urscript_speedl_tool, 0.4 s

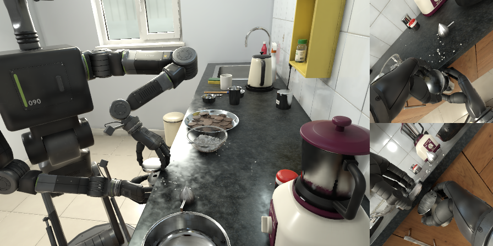R -130 557 699, 84 9 54, 54 0 -84, 68, tips 15 6 124, 21 88 126, 4 89 125, -13 89 122, -28 89 109. L -145 482 701, 0 100 -1, -95 0 30, 72, tips 15 -2 124, 22 -89 125, 4 -89 125, -13 -82 121, -28 -84 109. Camera 1410, -3 42 91, 100 6 0

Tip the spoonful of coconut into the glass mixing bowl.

speedl(in_tool([-0.001, 0.013, -0.012, 0.00, 0.00, 0.00]), a=5) # right
rq_move(114) # right
set_thumb([0.000, 0.000, 0.000]) # right
set_index([0.000, 0.000, 0.000]) # right
set_middle([0.000, 0.000, 0.000]) # right
set_ring([0.000, 0.000, 0.000]) # right
set_little([0.000, 0.000, 0.000]) # right
speedl(in_tool([0.040, -0.072, -0.018, 0.00, -0.01, -0.20]), a=5) # left
rq_move(104) # left
set_thumb([0.000, 0.000, 0.000]) # left
set_index([0.000, 0.000, 0.000]) # left
set_middle([0.000, 0.000, 0.000]) # left
set_ring([0.000, 0.000, 0.000]) # left
set_little([0.000, 0.000, 0.000]) # left
